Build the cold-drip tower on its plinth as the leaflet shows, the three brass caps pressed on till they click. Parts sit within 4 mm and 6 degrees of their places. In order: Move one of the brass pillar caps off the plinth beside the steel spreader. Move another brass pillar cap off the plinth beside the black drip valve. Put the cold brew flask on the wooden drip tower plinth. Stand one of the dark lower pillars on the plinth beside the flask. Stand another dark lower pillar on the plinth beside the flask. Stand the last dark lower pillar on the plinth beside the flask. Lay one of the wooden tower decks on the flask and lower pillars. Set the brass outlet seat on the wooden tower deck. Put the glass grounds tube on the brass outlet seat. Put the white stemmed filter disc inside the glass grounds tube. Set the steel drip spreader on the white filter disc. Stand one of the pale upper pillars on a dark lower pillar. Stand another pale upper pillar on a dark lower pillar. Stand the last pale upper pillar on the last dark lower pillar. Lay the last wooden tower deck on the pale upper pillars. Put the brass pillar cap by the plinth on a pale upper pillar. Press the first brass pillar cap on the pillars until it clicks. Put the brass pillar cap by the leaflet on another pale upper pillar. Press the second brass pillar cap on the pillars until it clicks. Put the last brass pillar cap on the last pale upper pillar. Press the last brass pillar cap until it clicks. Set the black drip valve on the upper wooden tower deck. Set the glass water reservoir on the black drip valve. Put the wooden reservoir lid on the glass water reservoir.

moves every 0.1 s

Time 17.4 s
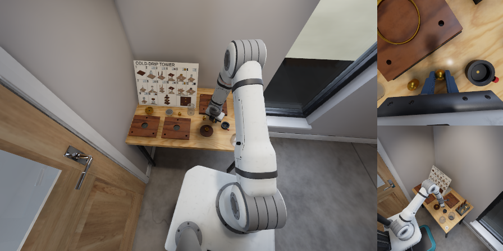C559 R545710385511598517583500444022e541565344

hold
R500499500
hold
R500499500500500500510
R500500500500500500509
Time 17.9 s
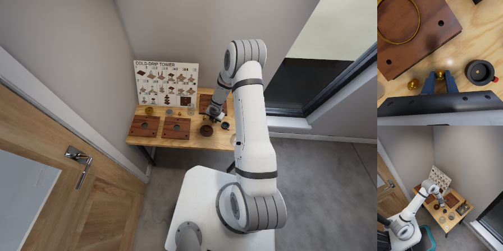C559 R545710385511598517583500444023e541565344

hold
hold
hold
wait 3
R501482498500499500500
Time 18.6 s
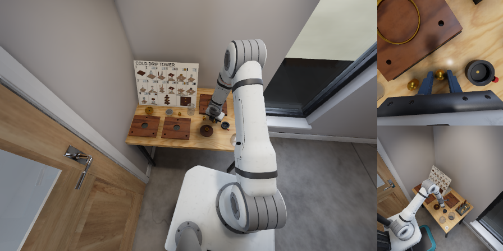C559 R545710385511598517583500444031e541565344

R504464495499497500535
R511456486497493500500
R519458476495488501500
R525462470494485502500
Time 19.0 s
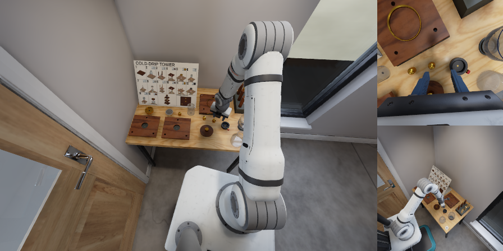C559 R551692378508599513589499455053e545550334

R528467465493483502500
R531473462493482502500
R533479461493482502500
R535488459493483502500
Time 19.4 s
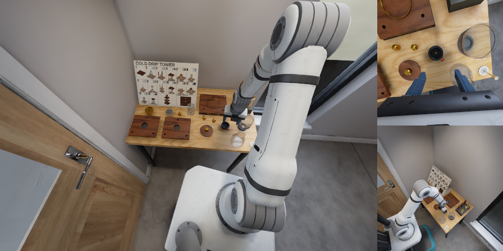C559 R564681362502600505598499479066e556538322

R535496458494485501500
R531503463496490500500
R524508470498495500500
R513507484
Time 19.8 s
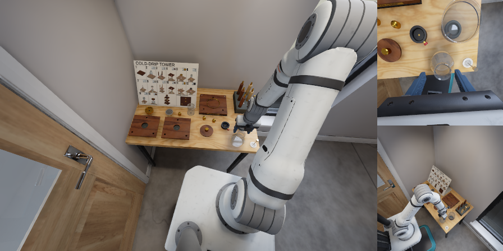C559 R576682347500600500600500492066e566535317

R504503495
hold
hold
R501508500
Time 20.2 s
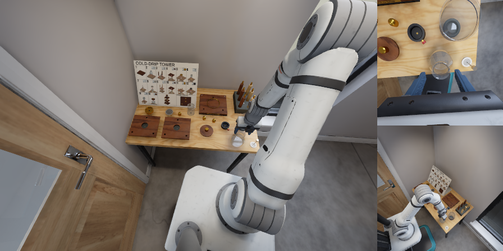C559 R576683347500600500600500492066e567536317

R502517500
R502518500
R501513500
R500507500
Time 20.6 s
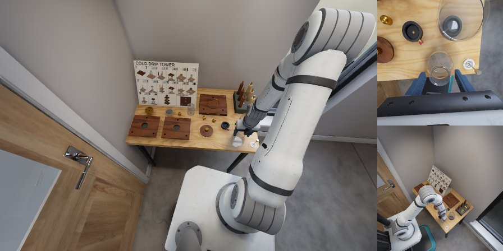C559 R577690346500600500600500492066e569541322

hold
hold
R500499500500500500476
hold
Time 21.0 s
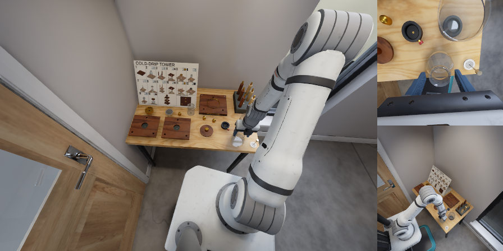C559 R577690347500600500600500492063e569541323

hold
hold
hold
hold
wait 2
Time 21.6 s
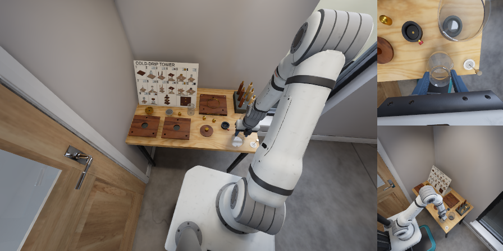C559 R577690347500600500600500492047e569541323

R497484504
R492469510
R483465521
R476470533
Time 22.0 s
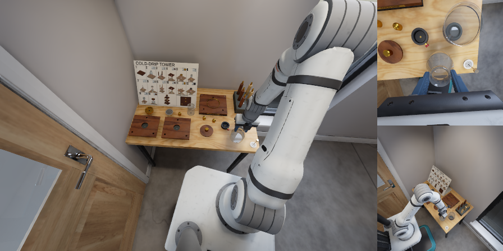C559 R573680352500600500600500492047e564535317

R473479543
R473487547
R475494550500500501500
R477498551
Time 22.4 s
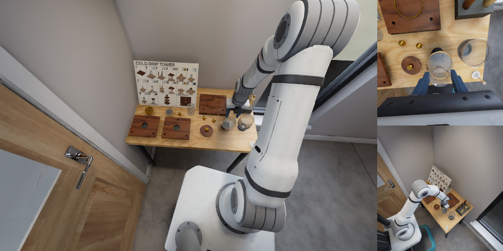C559 R562673371500600500600500492047e555537321

R479502552
R481504552
R483506553
R485507553
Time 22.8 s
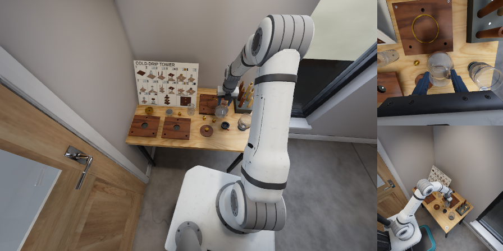C559 R553675394500600499600500492047e551547332

R485508553
R486509552
R488509544
R490507533
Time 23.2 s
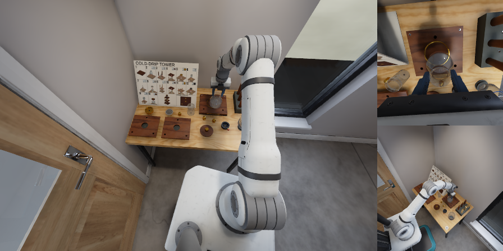C559 R547679416500600499600500492047e547563343

R494503518
hold
hold
hold
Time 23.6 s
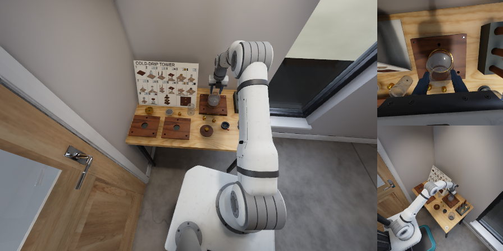C559 R546680421500600500600500492047e546567345

hold
R501502500
R501504500499500499500
R501504500
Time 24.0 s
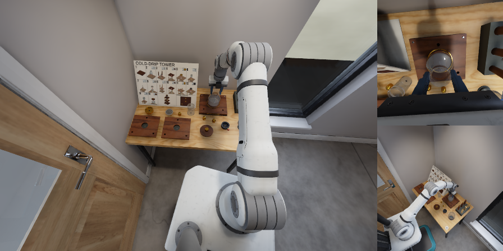C559 R546682421501600499600499492047e546568345

R500504500
R500504499
R500504500
R500504500
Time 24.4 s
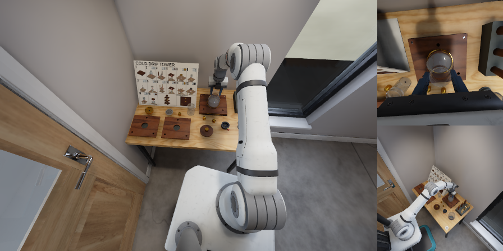C559 R546684421501600499600499492047e546569346

R500503500
R500502499
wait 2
R500499500
R500499500500500500510
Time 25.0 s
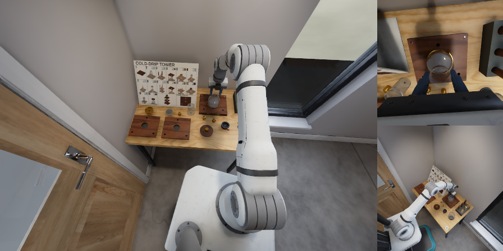C559 R546685421501600499600499492047e546570346

hold
hold
hold
hold
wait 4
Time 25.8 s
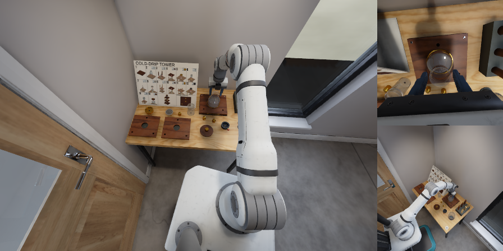C559 R546685421501600499600499492057e546570346

R503486501
R509473503
R523467506
R535469510500500500481
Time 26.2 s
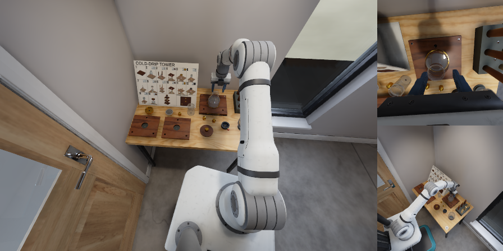C559 R551675422501600499600499492057e549566345

R542471513
R543475513
R545480515
R547486517
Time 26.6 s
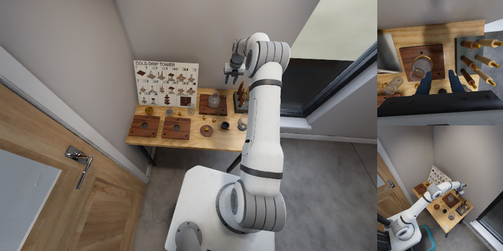C559 R570664428501600499600499492038e559567344

R547496519
R545506519500500500500
R537514517
R528516514
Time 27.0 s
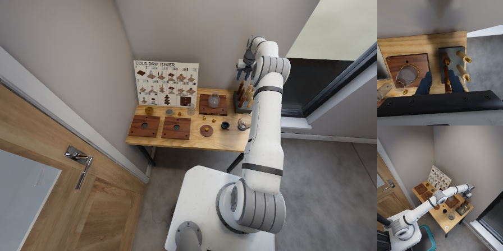C559 R588666436500600499600500492038e568583349

R514510508
R505503502
hold
hold
